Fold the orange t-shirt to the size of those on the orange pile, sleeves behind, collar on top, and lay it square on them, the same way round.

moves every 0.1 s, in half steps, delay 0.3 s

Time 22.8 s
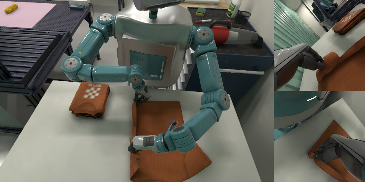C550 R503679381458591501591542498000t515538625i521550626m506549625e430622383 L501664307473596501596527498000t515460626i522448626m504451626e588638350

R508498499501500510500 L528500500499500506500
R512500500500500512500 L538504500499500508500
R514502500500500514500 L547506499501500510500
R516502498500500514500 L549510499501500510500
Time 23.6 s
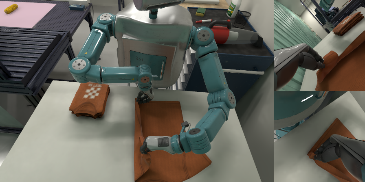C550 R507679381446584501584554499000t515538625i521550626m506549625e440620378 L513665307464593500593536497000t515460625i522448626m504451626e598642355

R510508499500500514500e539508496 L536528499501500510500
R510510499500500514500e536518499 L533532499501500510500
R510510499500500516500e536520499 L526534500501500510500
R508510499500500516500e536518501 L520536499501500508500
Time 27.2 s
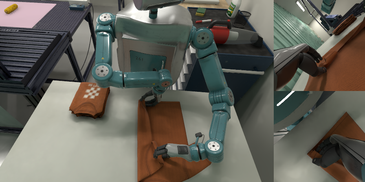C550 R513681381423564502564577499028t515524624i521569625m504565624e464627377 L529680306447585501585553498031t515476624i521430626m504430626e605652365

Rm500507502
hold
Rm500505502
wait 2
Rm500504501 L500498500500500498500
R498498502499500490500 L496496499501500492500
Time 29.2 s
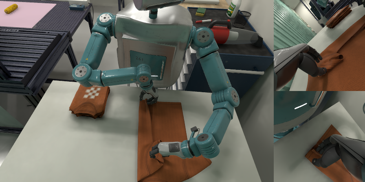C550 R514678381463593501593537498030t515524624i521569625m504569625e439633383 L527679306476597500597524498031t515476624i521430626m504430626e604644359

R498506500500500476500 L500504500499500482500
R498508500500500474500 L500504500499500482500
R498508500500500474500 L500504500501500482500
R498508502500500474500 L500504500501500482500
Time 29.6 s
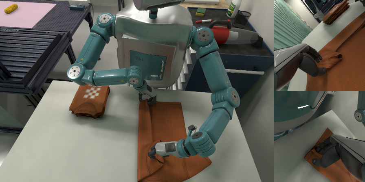C550 R514679380481598501598519498030t515524624i521569625m504569625e430638390 L528680306490599500599510497031t515476624i521430626m504430626e602642356

R498506500500500476500 L500504500501500482500
R498506500499502478500 L502504498498500484500
R502504498500500486500 L506502499499500490500
R508504501 L510500499
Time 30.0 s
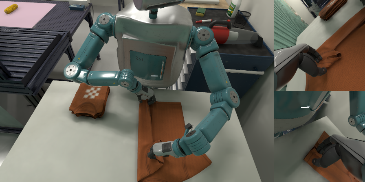C550 R514680380497600500600503498030t515524624i521569625m504569625e422643398 L528681306501600500600499498031t515476624i521430626m504430626e599639354

R514502500500500498500 L516500500500500498500
R518502501 L520500501
R520502501 L524500500500500498500
R522502499500500498500 L528500500500500498500
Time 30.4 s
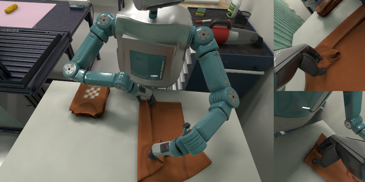C550 R515681380510599500599490498030t515524624i521569625m504569625e420645402 L529681306511599500599489498031t515476624i521430626m504430626e598638352

R524502500 L530500500
R526502500 L533500499
R528500500 L533500499500500498500
R529500498498500498500 L535500499
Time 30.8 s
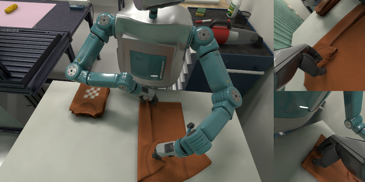C550 R519682380511599500599489498030t515524624i521569625m504569625e423646400 L535681306512599500599488498031t515476624i521430626m504430626e601637353

R529500498 L535500499500500498500
R528502500 L535500499
R528500500 L533500499
R526500500 L531500498
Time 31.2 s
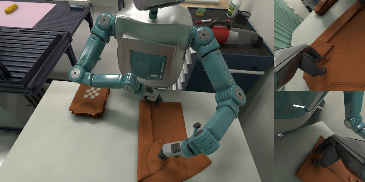C550 R524682380512599500599488498030t515524624i521569625m504569625e428648398 L541681306513599500599487498031t515476624i521430626m504430626e606637355

R529496498500500502500 L529496498500500502500
R530492500 L531492498499500504500
R532490501499500504500 L533488499499500504500e525488508
R531488498499500504500 L531488498501500504500e525486508
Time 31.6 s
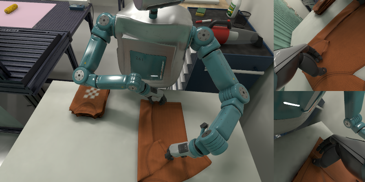C550 R530682380513599500599487498030t515524624i521569625m504569625e433649396 L548681306514599500599486498031t515476624i521430626m504430626e610636357

R533486499499500504500 L531486496501500504500
R533486499501500504500 L533486497499500504500
R534486501501500506500 L533486499499500504500
R532488501 L533488499501500504500
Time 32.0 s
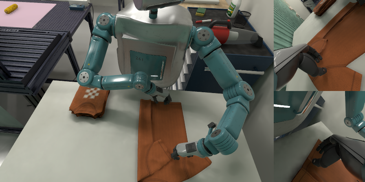C550 R538680380510600500599490498030t515524624i521569625m504569625e440648392 L555679306511599500599489498031t515476624i521430626m504430626e615634358

R533492499499500504500 L531492498501500504500
R531496498499500504500 L531496498499500504500
R530498500499500504500e531482482 L533498499499500504500
R528500500499500504500e527478482 L533500499499500504500
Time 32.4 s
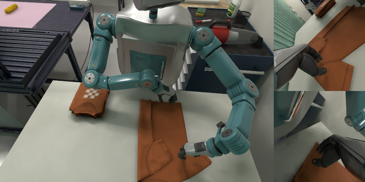C550 R544678380506600500600494498030t515524624i521569625m504569625e448647388 L560677305508600500600492498031t515476624i521430626m504430626e619633360

R528502500e527480484 L531504498501500504500
R528504500500500502500e528482488 L533508499
R528508500499500504500 L533508499499500504500
R528508500 L530508500499500504500
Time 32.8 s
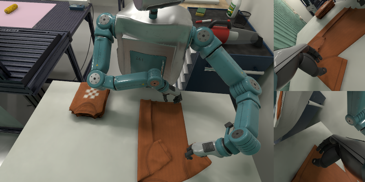C550 R551677380503600500600497498030t515524624i521569625m504569625e455643385 L568676305504600500600496498031t515476624i521430626m504430626e623632363

R526512502500500502500 L530512500
R524512500500500502500 L529514498500500502500
R516506500500500502500 L518508499
hold
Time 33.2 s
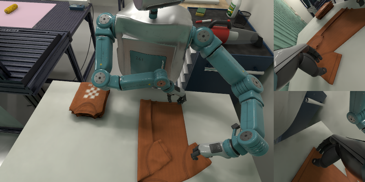C550 R556678380501600500600499498030t515524624i521569625m504569625e461641383 L574677305501600500600499498031t515476624i521430626m504430626e626632365

hold
L500500500
hold
R500504498 L500506500
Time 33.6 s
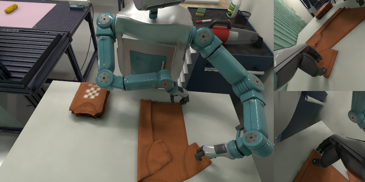C550 R560680380499600500600501498030t515524624i521569625m504569625e465641383 L578679304500600500600500498031t515476624i521430626m504430626e627632366

R503512496 L500514502502500500500
R503518494500502500500 L498522502
R503518494 L498522502
R503514496 L500520502
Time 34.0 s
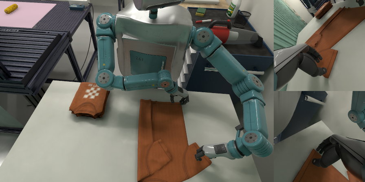C550 R560680380500600500600500498030t515524624i521569625m504569625e465641383 L578679304501600500600499498031t515476624i521430626m504430626e627632366

R502510498 L500514500
R502508500 L500510500
R500508500 L500508500
R500506500 L500508500
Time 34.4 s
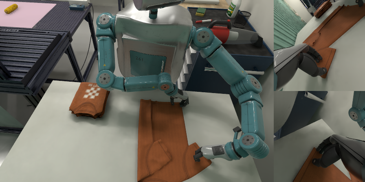C550 R560684379500600500600500497030t515524624i521569625m504569625e465643384 L578684305500600501600500498031t515476624i521430626m504430626e626634367

R500506500t500504500i500497500m500499500 L500508500
R500508500t501508499i500494499m500497500 L500508500500500500500i501500500
Rt501509498m500497499 Lm500499500
Rt501506499
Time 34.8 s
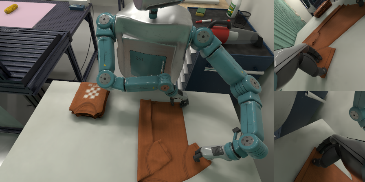C550 R561685379500600500600500497030t515524624i521569625m504569625e466643384 L578685305500600500600500498031t515477624i521430626m504431625e626634367

Rt500502500m500499500
R498506498t500498501i500501501
hold
hold
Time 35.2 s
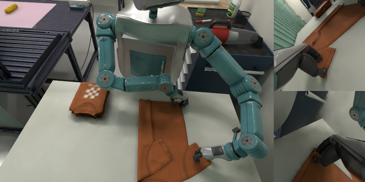C550 R561685379500600500600500497018t516532623i521564624m504566624e466643385 L578685305500600500600500498031t515477624i521430625m504431625e626634367

L502506500
Rt500497501
Lm500499501
Lt500499500
Li499500500
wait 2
Rt500499500i500499500m500499500 L500506500t500497500i500503500m500503500
R496506499t501509497i500494498m500496499 L496508501t500495500i500505500m500505500
R492506499t502520493i499487495m500492498 L492508501m500505500
R492506499t503527489i499483493m501490497 L492508501t500495500i500505500m500505500
R492504499i499487495 L492508501t500496500i501505500m500505500
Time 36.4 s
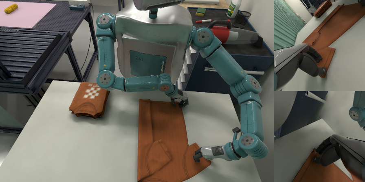C550 R561685379500600500600500498017t516531623i521563625m504565624e466643385 L578685305500600500600500498028t515475624i521432625m504432625e626634367

R492504499i500487495m500495498 L492508501t500496500i501505500m500505500
R492506499t502518492i500485495m500495499 L490508501t500496500i500505500m500505500
R492506499 L490508501t500495500i500505500m500505500
R492506499t502519492i498484494m500495499 L490508501t501495500i500504500m500504500
